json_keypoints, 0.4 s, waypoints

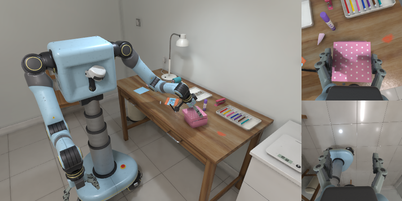R 507 -241 20, -5 0 -100, 0 -100 0, 104. L 423 540 89, 9 58 -81, 96 -28 -9, 101. Camera 1073 -269 755, -71 49 -50, 57 82 -1
{"right": {"points": [513.8, -240.9, 139.8, 507.5, -179.1, 19.9, 507.4, -303.1, 20.1]}, "left": {"points": [411.6, 471.0, 185.9, 480.5, 523.6, 83.3, 365.1, 557.1, 93.9]}}

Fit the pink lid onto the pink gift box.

{"right": {"points": [513.9, -240.6, 140.3, 507.6, -178.7, 20.4, 507.6, -302.7, 20.5]}, "left": {"points": [420.0, 475.5, 183.3, 484.3, 534.3, 82.2, 373.0, 566.1, 97.3]}}
